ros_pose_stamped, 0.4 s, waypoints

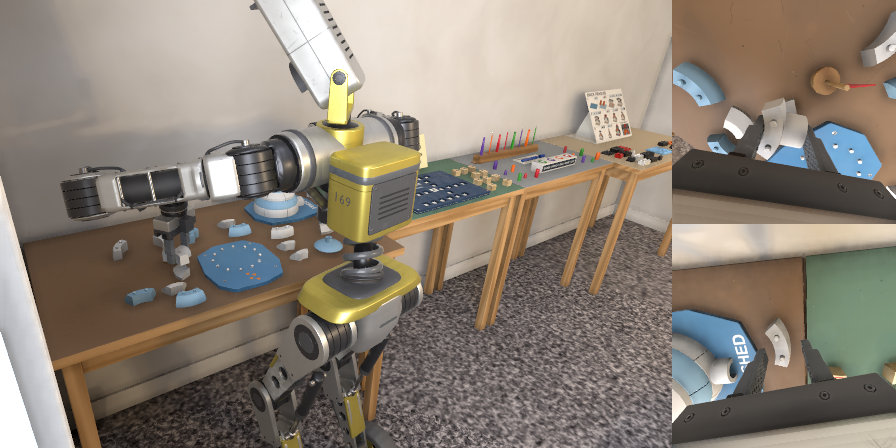R 569 -411 52, 0 0 -100, -1 -100 0, 47. L 383 232 64, 0 0 -100, 47 -89 0, 50. Base. Camera -666 698 701, 64 -63 -44, -69 -73 5
right_pose: {position: {x: 0.5689, y: -0.4106, z: 0.0519}, orientation: {x: -1.000, y: 0.003, z: 0.001, w: 0.001}}
right_gripper: {position: 0.0470}
left_pose: {position: {x: 0.3830, y: 0.2322, z: 0.0639}, orientation: {x: -0.971, y: -0.240, z: -0.001, w: 0.001}}
left_gripper: {position: 0.0496}
base: {forward: 0.0000, left: 0.0000, turn_left: 0.000}

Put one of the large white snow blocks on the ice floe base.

right_pose: {position: {x: 0.5690, y: -0.4107, z: 0.0519}, orientation: {x: -1.000, y: 0.000, z: 0.000, w: 0.003}}
left_pose: {position: {x: 0.3531, y: 0.1939, z: 0.0633}, orientation: {x: -0.999, y: 0.051, z: 0.001, w: 0.002}}
left_gripper: {position: 0.0440}
base: {forward: 0.0000, left: -0.0001, turn_left: 0.000}
